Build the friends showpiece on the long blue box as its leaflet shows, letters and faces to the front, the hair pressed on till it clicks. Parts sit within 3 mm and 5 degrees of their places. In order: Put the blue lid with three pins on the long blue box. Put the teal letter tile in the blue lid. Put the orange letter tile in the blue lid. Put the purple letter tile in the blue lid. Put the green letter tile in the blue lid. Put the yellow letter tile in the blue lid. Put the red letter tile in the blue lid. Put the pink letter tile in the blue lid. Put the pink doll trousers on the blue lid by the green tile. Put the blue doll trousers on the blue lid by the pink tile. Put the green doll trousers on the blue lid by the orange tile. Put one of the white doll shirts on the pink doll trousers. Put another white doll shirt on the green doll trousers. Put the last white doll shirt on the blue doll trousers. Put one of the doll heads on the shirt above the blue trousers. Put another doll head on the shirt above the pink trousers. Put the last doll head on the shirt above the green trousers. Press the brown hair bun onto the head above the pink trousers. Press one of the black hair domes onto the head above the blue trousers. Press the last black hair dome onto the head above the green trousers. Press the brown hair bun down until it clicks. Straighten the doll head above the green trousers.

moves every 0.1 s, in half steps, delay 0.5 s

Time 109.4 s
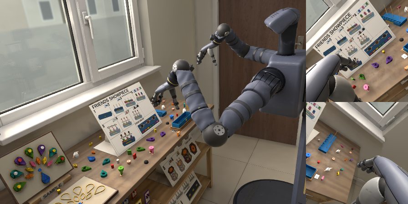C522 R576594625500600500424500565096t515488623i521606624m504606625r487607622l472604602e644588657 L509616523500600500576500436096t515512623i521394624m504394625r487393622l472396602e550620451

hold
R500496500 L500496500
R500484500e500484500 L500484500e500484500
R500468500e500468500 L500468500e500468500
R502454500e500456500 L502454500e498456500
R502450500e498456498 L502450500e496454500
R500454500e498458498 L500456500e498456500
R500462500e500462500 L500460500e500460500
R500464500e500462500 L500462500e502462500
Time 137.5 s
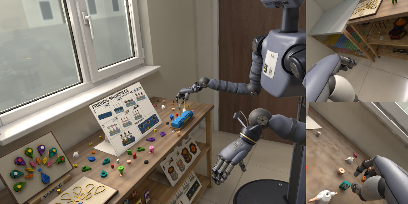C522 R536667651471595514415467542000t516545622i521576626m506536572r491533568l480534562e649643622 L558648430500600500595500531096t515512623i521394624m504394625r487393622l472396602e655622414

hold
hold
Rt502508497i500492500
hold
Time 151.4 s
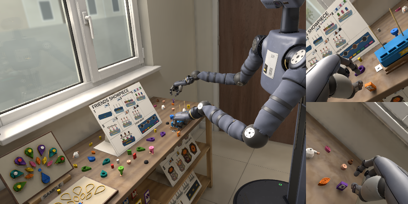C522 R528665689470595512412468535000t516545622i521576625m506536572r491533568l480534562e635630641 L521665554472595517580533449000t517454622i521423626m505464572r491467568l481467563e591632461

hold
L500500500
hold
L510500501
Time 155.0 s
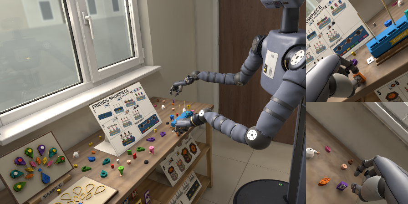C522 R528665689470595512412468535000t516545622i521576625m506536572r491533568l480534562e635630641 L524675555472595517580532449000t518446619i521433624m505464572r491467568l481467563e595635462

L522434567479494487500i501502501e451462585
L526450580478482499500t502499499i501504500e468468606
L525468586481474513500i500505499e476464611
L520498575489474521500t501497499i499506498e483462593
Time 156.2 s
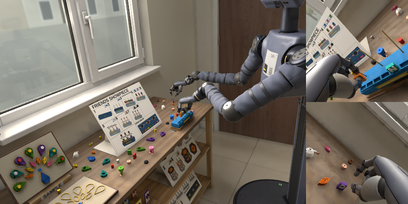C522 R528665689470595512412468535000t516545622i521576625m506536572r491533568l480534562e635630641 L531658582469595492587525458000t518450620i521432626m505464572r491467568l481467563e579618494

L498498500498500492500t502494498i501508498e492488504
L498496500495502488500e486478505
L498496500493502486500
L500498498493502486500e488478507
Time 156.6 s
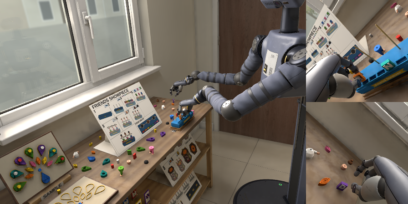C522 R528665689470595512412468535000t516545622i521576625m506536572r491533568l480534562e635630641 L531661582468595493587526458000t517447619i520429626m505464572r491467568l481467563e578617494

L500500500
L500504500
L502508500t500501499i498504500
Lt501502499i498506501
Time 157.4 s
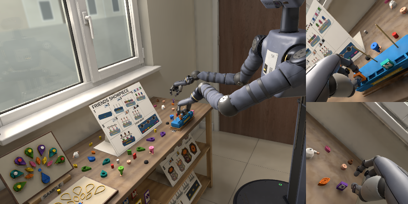C522 R528665689470595512412468535000t516545622i521576625m506536572r491533568l480534562e635630641 L531661582479597488589514456000t517447619i522429625m505463572r491467568l481467563e576612496

L503514486532502510500
L505516488532502510500
L502510494522502507500
hold
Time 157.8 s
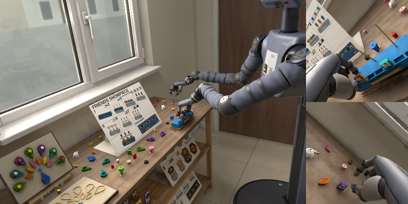C522 R528665689470595512412468535000t516545622i521576625m506536572r491533568l480534562e635630641 L531662582479597489589514456000t518451619i519432627m505464572r491467568l481467563e576613496

hold
hold
L500502498t499505502i500494500
Lt498508504i500491500
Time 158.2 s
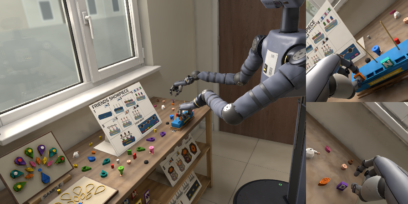C522 R528665689470595512412468535000t516545622i521576625m506536572r491533568l480534562e635630641 L532665581472596509587529460000t518448619i521431626m505464572r491467568l481467563e578619486

Lt497512505i500491500
Lt499506503i500495500
Lt499500500i500500499
Lt501497499i500502499
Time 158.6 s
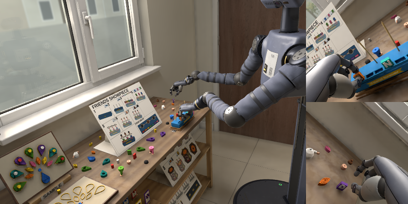C522 R528665689470595512412468535000t516545622i521576625m506536572r491533568l480534562e635630641 L532665581471595513586532460000t518448619i521430626m505464573r491467568l481467563e579620484

hold
Li500501500
hold
hold
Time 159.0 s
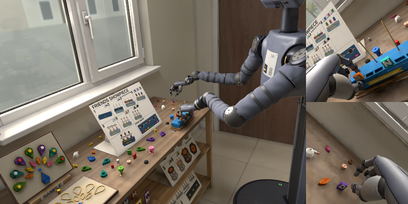C522 R528665689470595512412468535000t516545622i521576625m506536572r491533568l480534562e635630641 L532665581471595513586531460000t516457623i521422626m505464572r491467568l481467563e579620484

R496520492500498500500 L502478498
R493540484 L506458496
R495548488500498500500 L513452491
R498540494 L517458487
R500524498 L515474491
R502508500
hold
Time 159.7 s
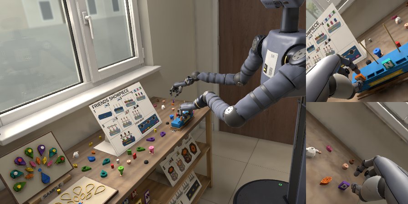C522 R527668688470595511412468534000t516545622i521576625m506536572r491533568l480534562e635630641 L532662581471595513586532460000t516455622i521423626m505464572r491467568l481467563e579620484

hold
R500500500t502508497i500493501
hold
Ri500493500
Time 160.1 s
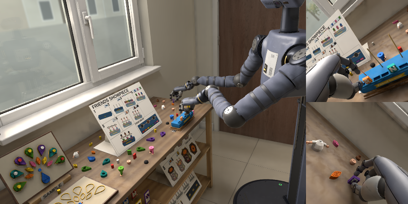C522 R527675687470595511412468534000t516545622i521576625m506536572r491533568l480534562e634632639 L535655579471595513586532460000t516455622i521423626m505464572r491467568l481467563e577619481

hold
Rt500504498i500496499
Rt500506497i500495499
Rt501507496i500494499
Rt501508496i500493499
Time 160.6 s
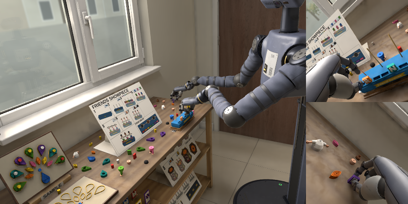C522 R527675687470595511412468534000t518550620i521571626m506536572r491533568l480534562e634632639 L535655579471595513586532460000t516455622i521423626m505464572r491467568l481467563e577619481

Rt501509496i499492498
Ri499491498
hold
hold
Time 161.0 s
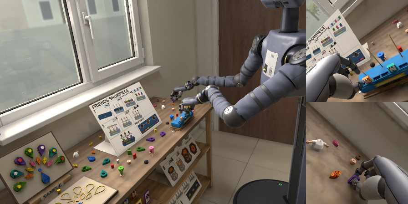C522 R527675687470595511412468534000t517552619i521570626m506536572r491533568l480534562e634632639 L535655579471595513586532460000t516455622i521423626m505464572r491467568l481467563e577619481

R500482498 L499482490498500494500
R502462492498498498500 L497462478495500488500
R512446471490490491500 L494440466491500481500
R521440445483484485500 L494426458489500475500
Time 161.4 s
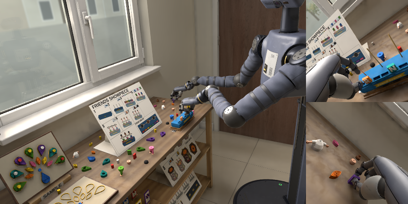C522 R527675687470595511412468534000t517553619i521570626m506536572r491533568l480534562e634632639 L535655579471595513586532460000t516455622i521423626m505464572r491467568l481467563e577619481

R528438423479486479500 L494420456487500473500
R531442410479492473500 L494424458487500473500e469448488
R536448400484500471500 L496440466491500479500
R536454396486506471500 L495458476493500486500
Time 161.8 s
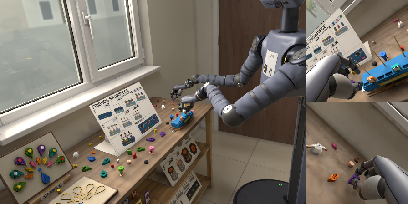C522 R527670685471595510411469533000t517553619i521570626m506536572r491533568l480534562e635631640 L535650576477597510588525459000t516455622i521423626m505464572r491467568l481467563e576617480

R536460394487514475500 L499478486
R536466392489520479500
R538476388491524483500
R538482386493530488500
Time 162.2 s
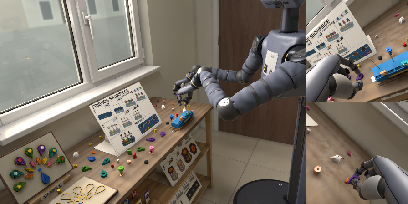C522 R534657668486599495405488529000t517553619i521570626m506536572r491533568l480534562e639628644 L534634566495600502591506458000t516455622i521423626m505464572r491467568l481467563e570607476

R535492384496534498500
R529502381500538508500 L500500500
R519516381507538518500
R504526388514532529500
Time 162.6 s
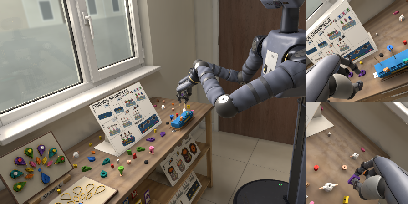C522 R543649645501599488409506540000t517553619i521570626m506536572r491533568l480534562e639629643 L534630564500600500591500458000t516455622i521423626m505464572r491467568l481467563e568604476

R487534411520520529500
R477542439521508525500
R482546469513502515500
R495544490
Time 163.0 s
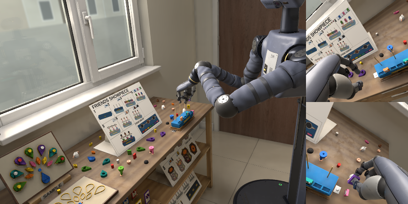C522 R550648621496599487422505562000t517553619i521570626m506536572r491533568l480534562e639637633 L534630564500600500591500458000t516455622i521423626m505464572r491467568l481467563e568604476

R500526500
hold
hold
R500500500
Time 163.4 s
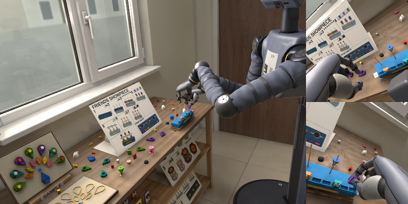C522 R546656604476597502431482570000t517553619i521570626m506536572r491533568l480534562e643645619 L534630564500600500591500458000t516455622i521423626m505464572r491467568l481467563e568604476

R500502500
R500504500498498498500
R500506500
R500506500
hold
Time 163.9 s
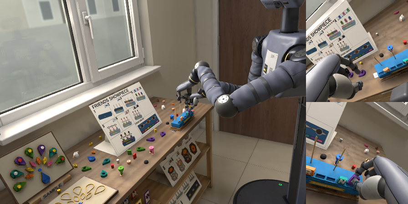C522 R546661604475597502432481570000t517553619i521570626m506536572r491533568l480534562e645645617 L534630564499600500591500458000t516455622i521423626m505464572r491467568l481467563e568604476

R500502502
R500502504502500500500
R500508498512502505500
R502512492526502509500
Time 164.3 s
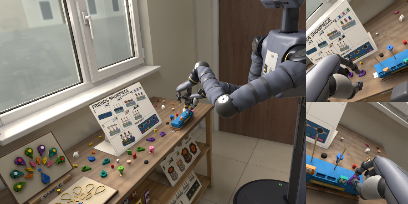C522 R546662604476597501431482570000t517553619i521570626m506536572r491533568l480534562e645645617 L534630564500600500591500458000t516455622i521423626m505464572r491467568l481467563e568604476

R505514488533502512500
R503512488531502512500e506502492
R502508492520500507500
hold
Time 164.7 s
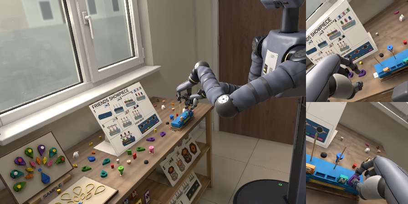C522 R546662605475597503431481570000t517553619i521570626m506536572r491533568l480534562e646645618 L534630564500600500591500458000t516455622i521423626m505464572r491467568l481467563e568604476

hold
hold
Rt498487505i500509500
Rt497480507i500508500
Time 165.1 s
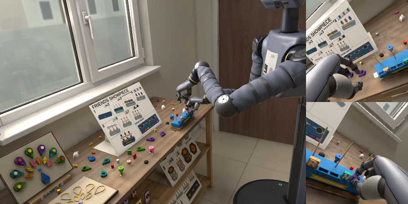C522 R546665603468592524434460564000t517553619i521570626m506536572r491533568l480534562e648646615 L534630564499600500591500458000t516455622i521423626m505464572r491467568l481467563e568604476

Rt496474507i499508499
Rt499493502i500504499
Rt501507498i500501500
Rt502513497i500499501
Rt502510497
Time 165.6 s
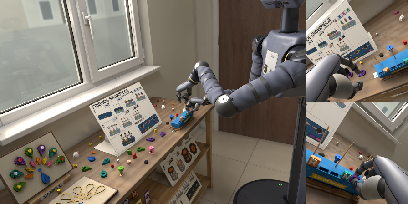C522 R546665603467591525434459564000t517552620i521571626m506536572r491533568l480534562e648646615 L534630564499600500591500458000t516455622i521423626m505464572r491467568l481467563e568604476

Ri500498500
hold
hold
R502480498
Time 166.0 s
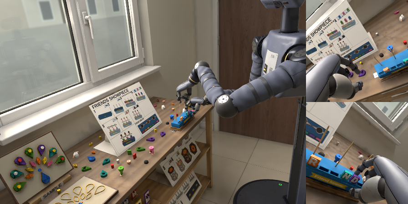C522 R547665603468591525434460564007t514535625i521579625m506536572r491533568l480534562e648646615 L534630564500600500591500458000t516455622i521423626m505464572r491467568l481467563e568604476

R504460496
R513448487500492500500
R519448477500482500500
R514458465500468498500
